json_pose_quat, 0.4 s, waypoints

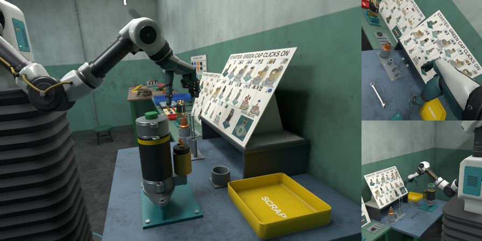R 597 -270 252, 9 -1 -100, 86 50 7, 96, tips 15 -9 124, 24 102 125, 6 102 125, -10 41 66, -21 39 59. Base. Camera 460 -960 361, 17 95 -25, 98 -20 -7
{"arm": {"position": [0.597, -0.270, 0.252], "rotation": [0.042, 0.501, 0.864, 0.016], "gripper": 0.096, "thumb": [0.015, -0.009, 0.124], "index": [0.024, 0.102, 0.125], "middle": [0.006, 0.102, 0.125], "ring": [-0.010, 0.041, 0.066], "little": [-0.021, 0.039, 0.059]}, "base": [0.000, 0.000, 0.000]}

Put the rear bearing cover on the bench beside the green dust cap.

{"arm": {"position": [0.509, -0.402, 0.272], "rotation": [0.011, 0.527, 0.850, 0.003], "gripper": 0.095, "ring": [-0.010, 0.040, 0.066]}}
